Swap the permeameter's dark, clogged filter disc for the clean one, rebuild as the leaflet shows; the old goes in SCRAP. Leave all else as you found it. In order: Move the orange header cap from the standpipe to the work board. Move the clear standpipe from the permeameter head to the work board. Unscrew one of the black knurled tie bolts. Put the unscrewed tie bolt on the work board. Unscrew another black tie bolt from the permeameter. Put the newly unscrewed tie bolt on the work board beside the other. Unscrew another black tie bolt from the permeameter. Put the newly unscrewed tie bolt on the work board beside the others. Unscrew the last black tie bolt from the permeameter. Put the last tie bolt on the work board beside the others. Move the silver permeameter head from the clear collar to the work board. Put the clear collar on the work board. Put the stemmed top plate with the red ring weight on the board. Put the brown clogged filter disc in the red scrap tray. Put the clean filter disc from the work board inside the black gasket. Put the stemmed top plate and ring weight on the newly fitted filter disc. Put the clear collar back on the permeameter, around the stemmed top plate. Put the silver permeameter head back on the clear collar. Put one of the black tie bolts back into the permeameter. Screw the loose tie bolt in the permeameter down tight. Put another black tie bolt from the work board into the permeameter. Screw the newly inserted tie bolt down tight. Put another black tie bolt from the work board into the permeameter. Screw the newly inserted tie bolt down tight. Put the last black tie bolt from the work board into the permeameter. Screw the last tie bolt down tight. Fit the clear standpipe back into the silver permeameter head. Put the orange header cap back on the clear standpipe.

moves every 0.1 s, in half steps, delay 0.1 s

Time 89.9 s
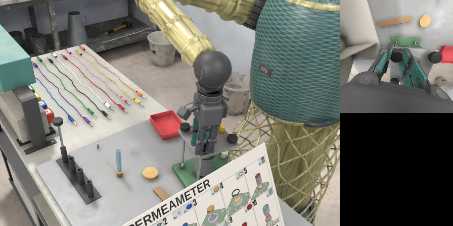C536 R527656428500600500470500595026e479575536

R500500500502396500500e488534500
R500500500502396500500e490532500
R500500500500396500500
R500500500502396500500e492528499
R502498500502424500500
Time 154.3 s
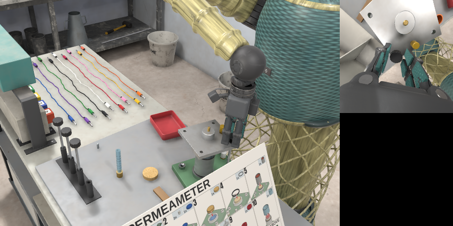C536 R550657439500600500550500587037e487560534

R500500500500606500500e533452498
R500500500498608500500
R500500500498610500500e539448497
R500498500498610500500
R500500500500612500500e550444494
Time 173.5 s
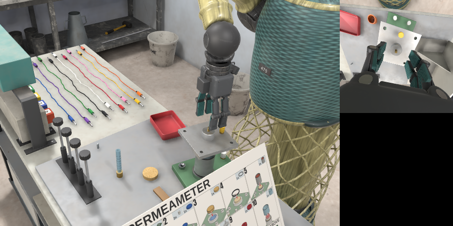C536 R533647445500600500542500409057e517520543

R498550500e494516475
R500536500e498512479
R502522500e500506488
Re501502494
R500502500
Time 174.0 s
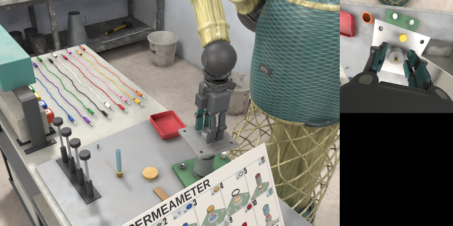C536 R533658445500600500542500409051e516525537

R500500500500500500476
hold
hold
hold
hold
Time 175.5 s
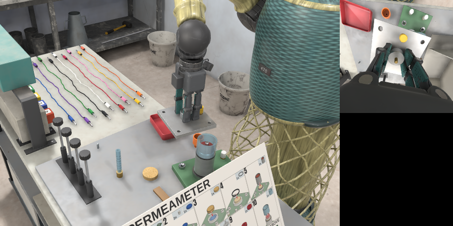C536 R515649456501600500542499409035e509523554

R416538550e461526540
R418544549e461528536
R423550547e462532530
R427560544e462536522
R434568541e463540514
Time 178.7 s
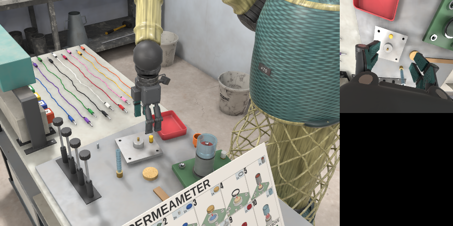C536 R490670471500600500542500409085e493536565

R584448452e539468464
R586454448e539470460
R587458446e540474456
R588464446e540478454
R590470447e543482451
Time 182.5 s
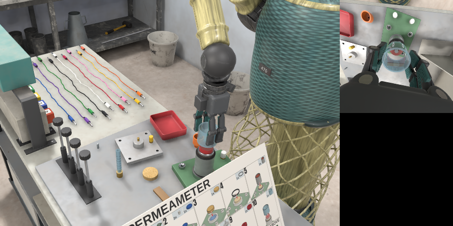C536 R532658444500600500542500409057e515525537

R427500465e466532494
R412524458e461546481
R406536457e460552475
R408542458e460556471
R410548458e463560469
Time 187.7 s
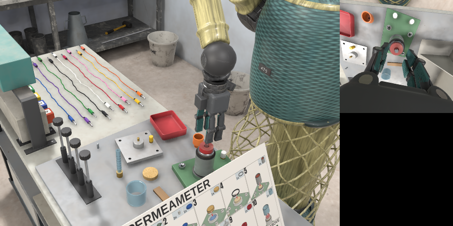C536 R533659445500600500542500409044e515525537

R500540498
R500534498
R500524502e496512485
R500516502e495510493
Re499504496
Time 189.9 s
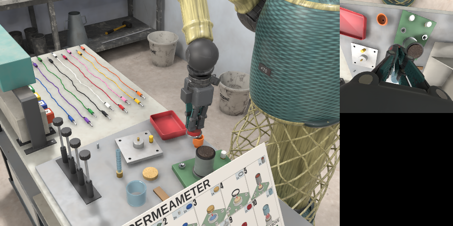C536 R523663460501600499542499409004e509524549

R464578553e476524496
R473590538e481532468
R484590522e486534451
R494582511e491534446
R497564506e498528451
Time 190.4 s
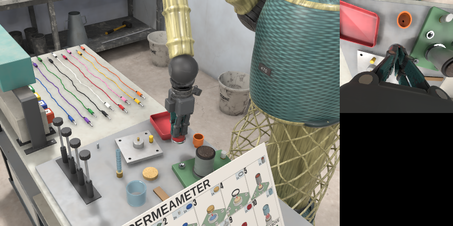C536 R514684474501600500542500409004e502531548

R500546502e501522462
R502530500e499516473
R500520500e499512482
R500508500e502506490
Re500502498
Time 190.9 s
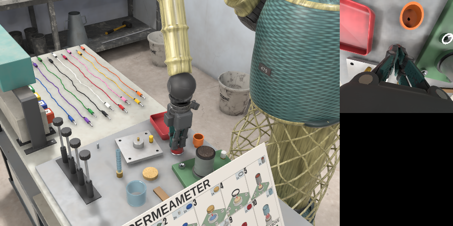C536 R513697475500600500542500409004e502537538

hold
hold
R500500500500500500519
hold
hold
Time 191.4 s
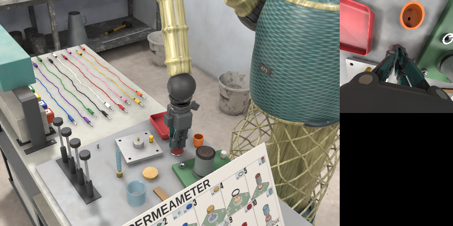C536 R513697475500600500542500409008e502537538

hold
hold
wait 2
R502474500
R502446500e503476541
R503420496e506466558
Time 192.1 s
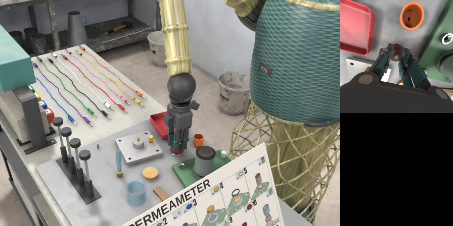C536 R513695475500600500542500409025e502536539

R508406491500500500540e509462563
R516402478502500500540e515464551
R527406462502500500540e521470530
R539422442500500500522e525478498
R548440425e528486468
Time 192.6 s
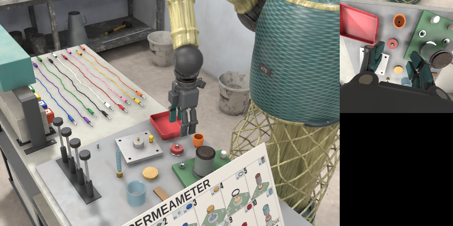C536 R517671470500600500542500409071e506526553

R555462416e530496446
R555480416e527504436
R547498429
R536512445
R522524467
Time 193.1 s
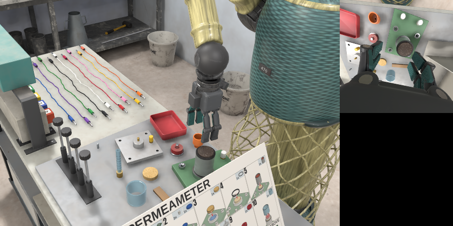C536 R530661449499600500542501409075e514525539

R508528487
R502520498
hold
hold
hold
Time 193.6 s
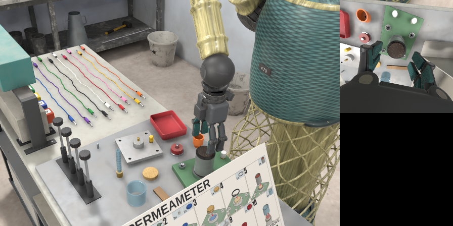C536 R533667445500600500542500409075e516527532

hold
R500520500500500500480e492514490
R502540500
R502540500
R500526500
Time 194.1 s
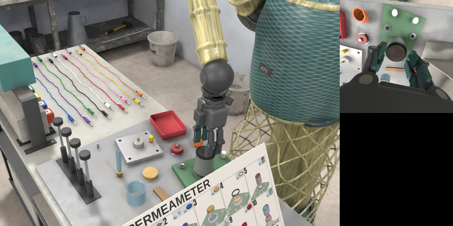C536 R533672445500600500542500409055e515530530

R500516502
R500512502
R500508500
hold
R502502498500500500490
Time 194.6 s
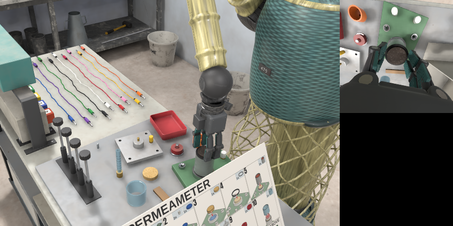C536 R533675445500600500542500409055e515531527

hold
hold
R500504500
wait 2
R500490500
R500474502
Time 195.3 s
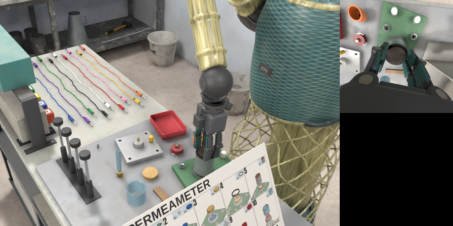C536 R533675445500600500542500409047e515531527

R499450506e496482536
R495436517
R480446543
R470462568e482474578
R463484587e475482583
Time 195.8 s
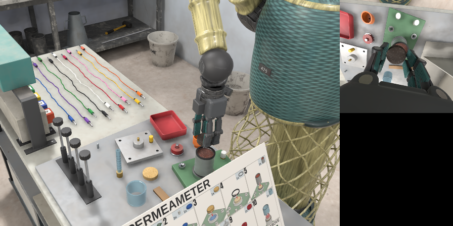C536 R531664450500600500542500409047e515525538

R457502596e478488581
R457516598e478494577
R459522596e479496572
R459526596e482498568
R459530596e483502564
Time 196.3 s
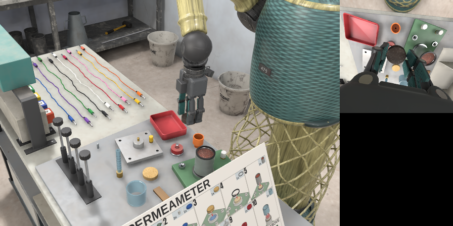C536 R520664475500600499542499409047e508522561

R460536592e482506558
R460544589e481510550
R464554579e480514531
R470562568e482518509
R480564547502500500500
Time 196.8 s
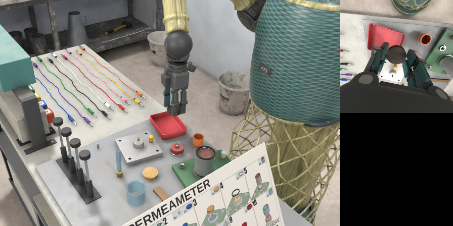C536 R509676500500600499542499409047e503524576

R489558527
R496544511
R499530504
R500514500
hold
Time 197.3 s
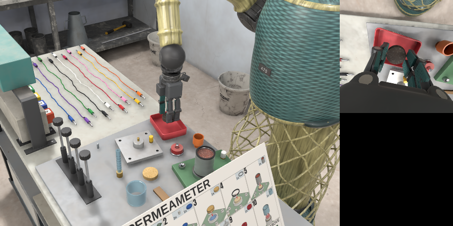C536 R506690508500600500542500409047e499528569

hold
R500518500e493510484
R500536500e490518464
R498540498e493518458
R498532498e496514465
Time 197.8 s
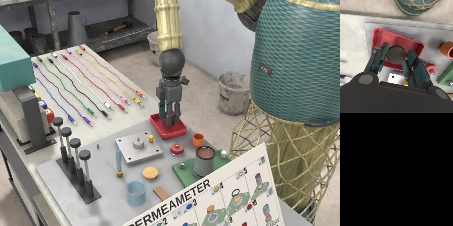C536 R506695508500600500542500409047e498531565

R502520500e496510475
R502512500e499504484
hold
R500502500500500500514
hold
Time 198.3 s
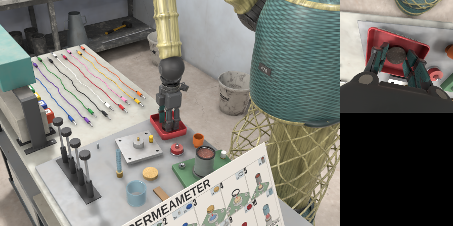C536 R506700507500600500542500409047e497533559

hold
hold
hold
hold
R500474500
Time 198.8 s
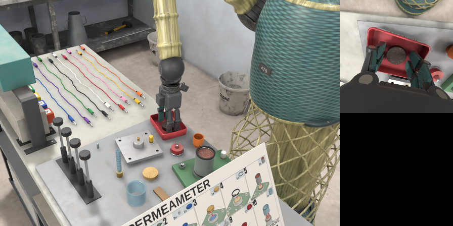C536 R506700508500600500542500409062e497533559

R501446496500496500513e507478556
R498424486500480500500e502480582
R493416470500464500500e496492584
R484424442502454500500e484508558
R480438417502450500500e476524520
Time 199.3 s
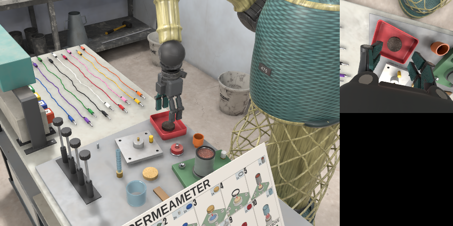C536 R505683503500600500558500419075e498529574

R477456401500450500500e472534487
R476468394500450500500e469540466
R476478392500450500500
R474486392500452500500
R474496392500452500500e472552438
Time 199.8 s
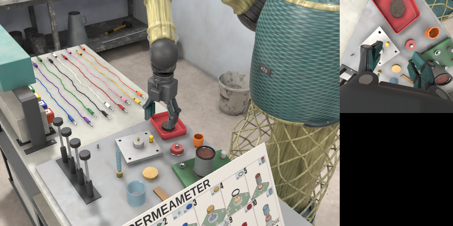C536 R498673475500600501589501455075e491538570

R476506394500450500500e470560436
R475526400498450500500
R479548411498450500500
R487564437498450500500
R490570462498454502500e476564461
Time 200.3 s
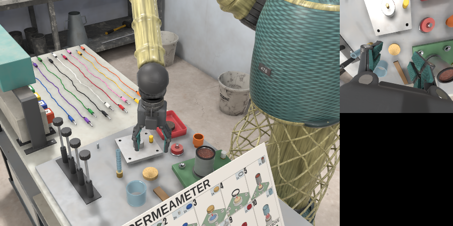C536 R492679449501600501600499501075e484554552

R495560485498462502500e481550479
R498542498498474502500e488532490
R502522500500486502500
hold
hold
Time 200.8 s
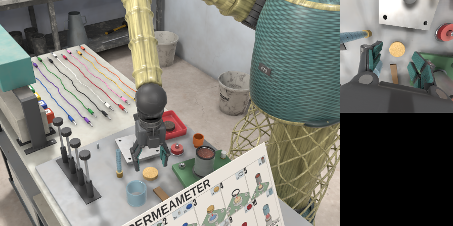C536 R491691446500600500596500527075e479566545

hold
hold
R502518502500500500487
R502536502
R502542500
R502536500498500500500
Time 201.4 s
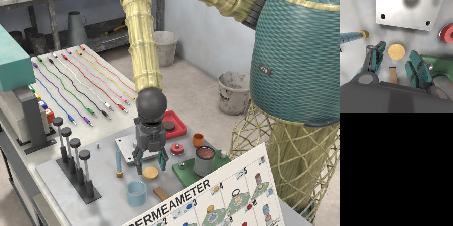C536 R491696446500600500596500526061e479567544

R502526502e492520499
R500516502
R500506500
hold
R502498498500500500483
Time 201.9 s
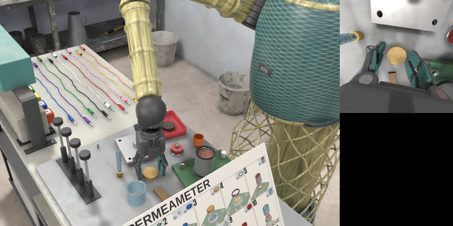C536 R491701446500600500596500526062e478571543

R500500500
hold
hold
hold
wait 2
R500478500500504500500
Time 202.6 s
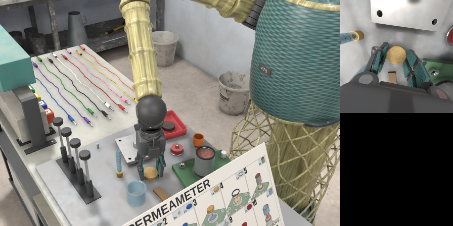C536 R491701446500600500596500526047e478571543

R502454500500510500500
R508428499500528500500e516454515
R518414499500546500500e526438515
R533410498500556500500e535428510
R551418499500556498500e545426500
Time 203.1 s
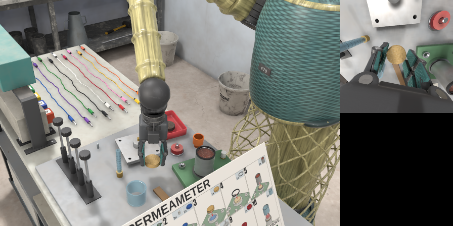C536 R494684446500600499600500500047e482561546

R567432497500556498500e553426489
R580444498502556500500e556430481
R588458497502556500500
R594470496500558498500
R592482496498558498500
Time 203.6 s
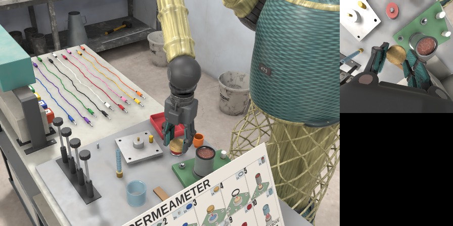C536 R514669446500600500586500448047e497541542

R586490497498556500500e569452463
R567504497500556500500
R547518498500554498500
R525524498500540498500
R508522499500522500500
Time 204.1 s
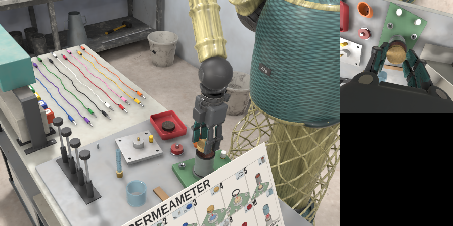C536 R533669445500600500548500412047e516528531

R500512500498510500500
hold
R500500500500500500500
hold
hold
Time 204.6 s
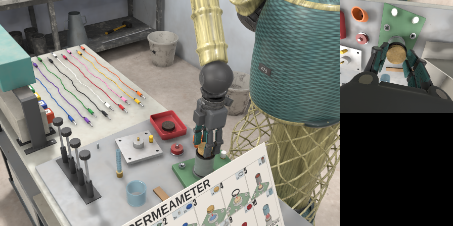C536 R533672445500600500542500409047e519528528

hold
hold
R500504500
R500508500
R500510500
R500510502
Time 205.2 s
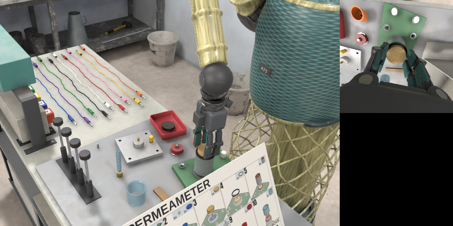C536 R533673445500600500542500409047e519528527

R500510502
R500510500e493508495
hold
R500502500500500500514
hold
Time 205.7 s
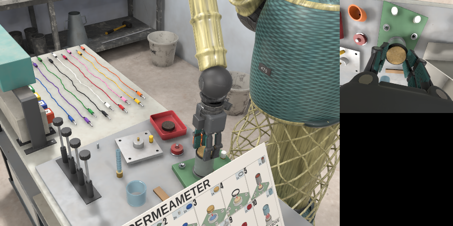C536 R533675445500600500542500409047e518529526

hold
hold
hold
hold
R502480500
R500460502500500500483
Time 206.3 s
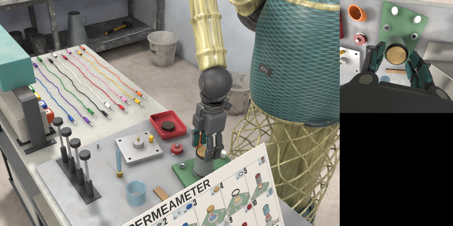C536 R533675445500600500542500409062e518529526

R489458516
R478468535
R464484555e475488561
R453498571e468494566
R448512580e469496562
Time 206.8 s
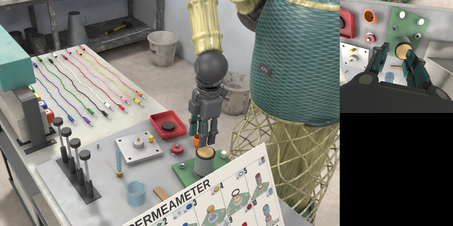C536 R528667452500600500542500409045e516524537

R448524578e472500554
R454542569e474508534
R461556558e478516512
R473562538
R486560520
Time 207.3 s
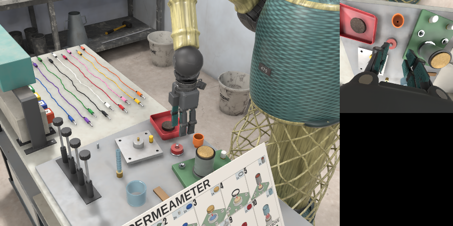C536 R515676472500600499542499409045e508526550

R497548508
R500534502
R500516500
R500504500
hold
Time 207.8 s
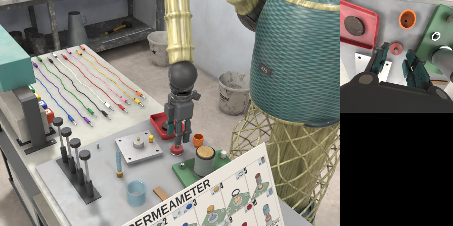C536 R513687475500600500542500409045e507530543

hold
hold
R500518500500500500480e493512491
R502536502
R500540502
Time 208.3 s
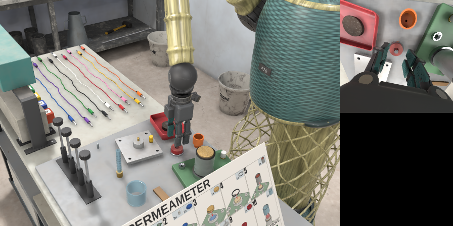C536 R513690475500600500542500409041e506531542

R500534500
R502524500
R500514500
R500506500
hold
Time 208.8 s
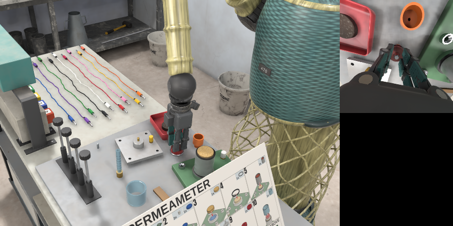C536 R513697475500600500542500409025e506534535

hold
R500500500500500500475
hold
hold
hold
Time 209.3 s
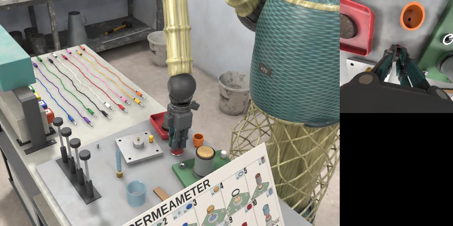C536 R513697475500600500542500409005e506535535

hold
hold
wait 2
R502474498
R502444498e498474544
R505416495e501464565
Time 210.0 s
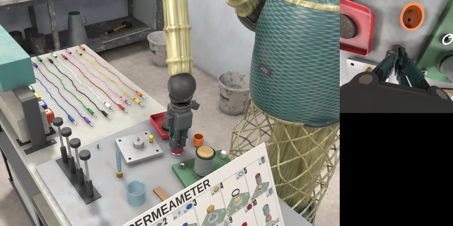C536 R514696475500600500542500409004e507534536

R510400490e508462568
R517396474e517462556
R525402460e520468534
R539420440e524480500
R549440425e527490470
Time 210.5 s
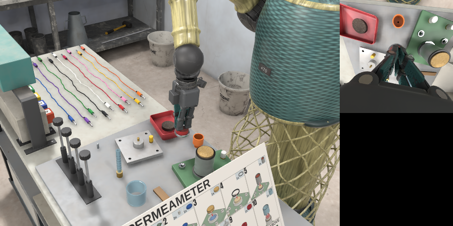C536 R517670469500600500542500409004e510523551

R555466416e530500446
R555484414e528506434
R547504429e522514433
R534520447e516516442
R519528473e509516461
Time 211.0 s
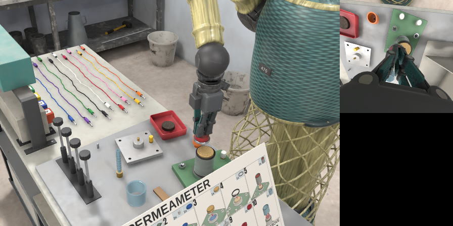C536 R531662448500600501542501409004e517523537

R506524491e501512480
R500514502
hold
hold
R502498500
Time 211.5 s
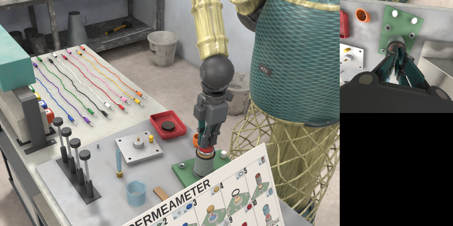C536 R533667445500600500542500409004e518526531

hold
hold
hold
R500500500
R500504500
R500504500
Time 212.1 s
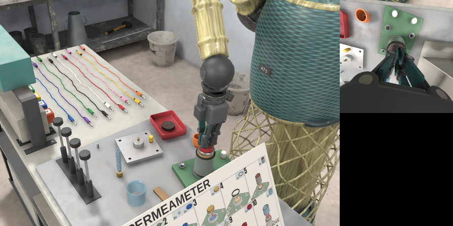C536 R533668445500600500542500409004e519526531

R500504500
hold
R500500500500500500519
hold
hold
